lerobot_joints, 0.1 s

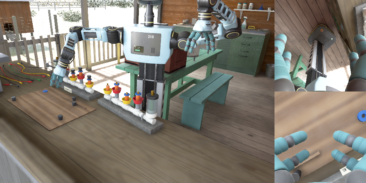R joints 74 91 -88 117 -124 73 -4, 435 -482 967, 29 -36 -89, -78 -62 0, 38, tips 19 -27 111, 19 27 111, -19 27 111, -19 -27 111. L joints 161 72 -125 110 -59 115 -11, 349 339 1254, 0 0 -100, 64 -77 0, 112, tips 19 66 131, 19 -66 131, -19 -66 131, -19 66 131. Torso joints 751. Base. Camera 1413 355 1465, -88 -27 -40, -31 95 3
{"right_j1.pos": 74.0, "right_j2.pos": 91.1, "right_j3.pos": -88.1, "right_j4.pos": 117.0, "right_j5.pos": -124.2, "right_j6.pos": 73.1, "right_j7.pos": -4.5, "right_grip.pos": 34, "right_thumb_x.pos": 18.6, "right_thumb_y.pos": -26.7, "right_thumb_z.pos": 111.2, "right_index_x.pos": 18.6, "right_index_y.pos": 27.0, "right_index_z.pos": 111.4, "right_middle_x.pos": -18.6, "right_middle_y.pos": 27.1, "right_middle_z.pos": 111.4, "right_ring_x.pos": -18.6, "right_ring_y.pos": -26.9, "right_ring_z.pos": 111.2, "left_j1.pos": 161.0, "left_j2.pos": 71.9, "left_j3.pos": -124.8, "left_j4.pos": 110.2, "left_j5.pos": -59.2, "left_j6.pos": 114.5, "left_j7.pos": -11.4, "left_grip.pos": 100, "left_thumb_x.pos": 18.6, "left_thumb_y.pos": 66.1, "left_thumb_z.pos": 131.0, "left_index_x.pos": 18.6, "left_index_y.pos": -66.1, "left_index_z.pos": 131.1, "left_middle_x.pos": -18.6, "left_middle_y.pos": -66.1, "left_middle_z.pos": 131.1, "left_ring_x.pos": -18.6, "left_ring_y.pos": 66.1, "left_ring_z.pos": 131.0, "t1.pos": 750.7, "forward.pos": 0.0, "left.pos": 0.0, "turn_left.pos": 0.0}

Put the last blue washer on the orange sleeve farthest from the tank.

{"right_j1.pos": 71.2, "right_j2.pos": 93.5, "right_j3.pos": -89.3, "right_j4.pos": 109.0, "right_j5.pos": -124.2, "right_j6.pos": 70.5, "right_j7.pos": -0.3, "right_grip.pos": 34, "right_thumb_x.pos": 18.6, "right_thumb_y.pos": -26.9, "right_thumb_z.pos": 111.3, "right_index_x.pos": 18.6, "right_index_y.pos": 26.8, "right_index_z.pos": 111.0, "right_middle_x.pos": -18.6, "right_middle_y.pos": 27.0, "right_middle_z.pos": 110.8, "right_ring_x.pos": -18.6, "right_ring_y.pos": -26.4, "right_ring_z.pos": 111.2, "left_j1.pos": 161.0, "left_j2.pos": 71.9, "left_j3.pos": -124.8, "left_j4.pos": 110.2, "left_j5.pos": -59.2, "left_j6.pos": 114.5, "left_j7.pos": -11.4, "left_grip.pos": 100, "left_thumb_x.pos": 18.6, "left_thumb_y.pos": 66.1, "left_thumb_z.pos": 131.0, "left_index_x.pos": 18.6, "left_index_y.pos": -66.1, "left_index_z.pos": 131.1, "left_middle_x.pos": -18.6, "left_middle_y.pos": -66.1, "left_middle_z.pos": 131.1, "left_ring_x.pos": -18.6, "left_ring_y.pos": 66.1, "left_ring_z.pos": 131.0, "t1.pos": 750.7, "forward.pos": 0.0, "left.pos": 0.0, "turn_left.pos": 0.0}
